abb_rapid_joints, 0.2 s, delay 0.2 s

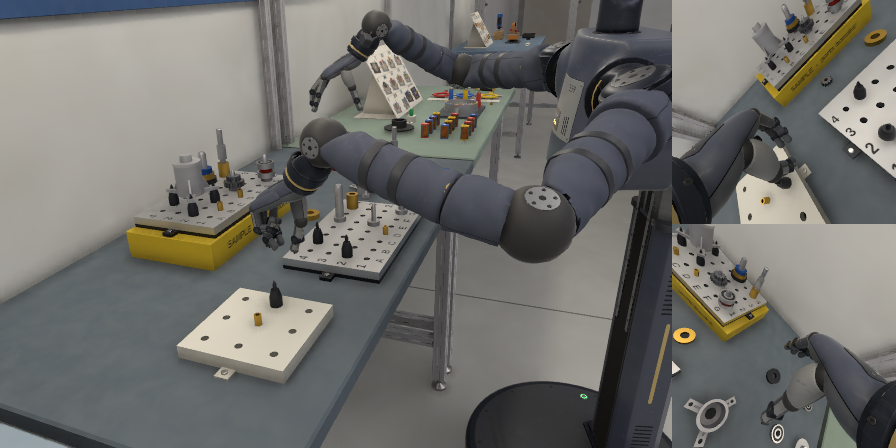R joints 75 52 -52 97 61 -87 34, 611 -300 221, 0 0 -100, 100 0 0, 96, tips 15 -12 123, 21 106 124, 4 106 125, -13 107 122, -28 104 102. L joints 63 51 -53 88 71 -66 2, 633 278 106, 1 -1 -100, -89 46 -1, 22, tips 15 -29 124, 24 -66 125, 7 -65 125, -10 -40 66, -21 -39 60. Torso joints 678. Base. Camera 425 1098 504, 13 -91 -40, -99 -12 -4
T_ROB_R: MoveAbsJ [75.4,52.5,-51.8,96.6,61.2,-87.0,34.4], vmax, fine, tool0;
T_ROB_R: g_MoveTo 96.0;
T_ROB_R: Set_thumb [15.0,-12.1,123.1];
T_ROB_R: Set_index [21.1,105.7,124.2];
T_ROB_R: Set_middle [4.0,106.4,125.3];
T_ROB_R: Set_ring [-12.5,106.8,121.6];
T_ROB_R: Set_little [-28.2,104.4,102.2];
T_ROB_L: MoveAbsJ [63.3,51.0,-53.3,87.6,71.5,-66.3,2.0], vmax, fine, tool0;
T_ROB_L: g_MoveTo 21.9;
T_ROB_L: Set_thumb [15.0,-28.5,124.0];
T_ROB_L: Set_index [23.6,-65.6,125.0];
T_ROB_L: Set_middle [6.6,-65.3,125.2];
T_ROB_L: Set_ring [-10.0,-40.1,66.4];
T_ROB_L: Set_little [-21.4,-39.2,59.7];
Set_torso [678.0];
Set_base [0.0,0.0,0.0];

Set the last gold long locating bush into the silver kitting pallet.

T_ROB_R: Set_thumb [14.9,-12.0,123.1];
T_ROB_R: Set_index [21.1,105.6,124.3];
T_ROB_R: Set_middle [3.9,106.3,125.3];
T_ROB_R: Set_ring [-12.6,106.7,121.6];
T_ROB_R: Set_little [-28.2,104.3,102.2];
T_ROB_L: MoveAbsJ [62.8,52.1,-49.4,69.5,83.2,-66.7,-25.6], vmax, fine, tool0;
T_ROB_L: Set_thumb [15.1,-28.5,124.0];
T_ROB_L: Set_index [23.6,-65.5,125.0];
T_ROB_L: Set_ring [-10.0,-40.1,66.5];
T_ROB_L: Set_little [-20.5,-39.2,59.0];
